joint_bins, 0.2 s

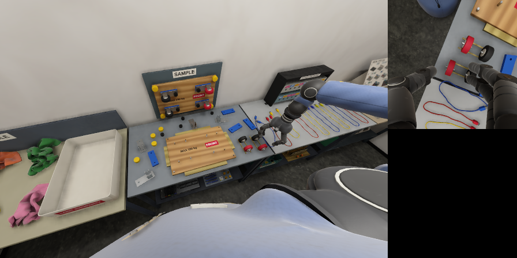R joints 53 90 -72 118 -72 -2 93, 470 -591 162, -2 12 -99, 91 41 3, 65, tips 0 -45 177, 15 43 178, -15 43 178. Torso joints 854. Camera 127 -27 862, 60 -13 -79, -22 -98 -1

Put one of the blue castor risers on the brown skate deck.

129 124 130 130 123 125 135 109 128 128 128 128 128 128 128 128 128 128
